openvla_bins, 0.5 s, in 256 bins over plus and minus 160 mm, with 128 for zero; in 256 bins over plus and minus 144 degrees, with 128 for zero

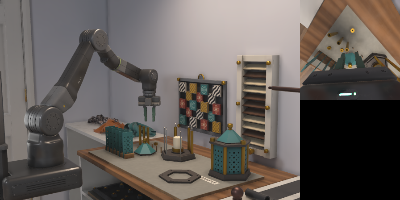R -1 100 1938, 2 99 12, 99 0 -16, 30. Base. Camera 1325, -1 -99 -12

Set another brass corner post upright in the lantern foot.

122 140 136 128 128 128 70 128 128 128
